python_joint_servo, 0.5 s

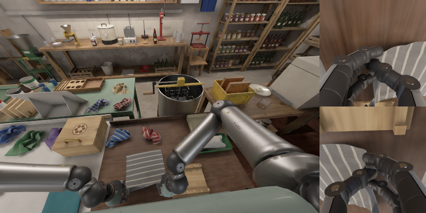R joints 72 15 -127 131 -54 -48 13, 217 -36 52, 8 20 -98, -100 0 -9, 0, tips 0 -6 145, 23 -5 144, 0 10 149, -23 -5 144. L joints 64 58 -124 139 -35 -48 -37, 213 171 56, 8 -21 -97, 100 -1 8, 0, tips 0 4 144, 23 5 144, 0 -9 150, -23 4 144. Torso joints 849. Base. Camera 133 -7 776, 68 -8 -73, -11 -99 0
right.servo_j([1.255, 0.269, -2.218, 2.278, -0.946, -0.846, 0.224])
right.gripper.move(0.000)
right.move_thumb(0.000, -0.006, 0.145)
right.move_index(0.023, -0.005, 0.144)
right.move_middle(0.000, 0.010, 0.149)
right.move_ring(-0.023, -0.005, 0.144)
left.servo_j([1.114, 1.013, -2.173, 2.418, -0.620, -0.840, -0.653])
left.gripper.move(0.000)
left.move_thumb(0.000, 0.004, 0.144)
left.move_index(0.023, 0.005, 0.144)
left.move_middle(0.000, -0.009, 0.150)
left.move_ring(-0.023, 0.004, 0.144)
torso.move(0.849)
base.move(0.000, 0.000, 0.000)

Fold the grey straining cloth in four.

right.servo_j([1.255, 0.254, -2.237, 2.280, -0.934, -0.858, 0.235])
right.move_thumb(0.000, 0.004, 0.140)
right.move_middle(0.000, -0.001, 0.144)
left.servo_j([1.098, 1.022, -2.181, 2.422, -0.590, -0.854, -0.684])
left.move_thumb(0.000, -0.003, 0.140)
left.move_middle(0.000, 0.005, 0.144)
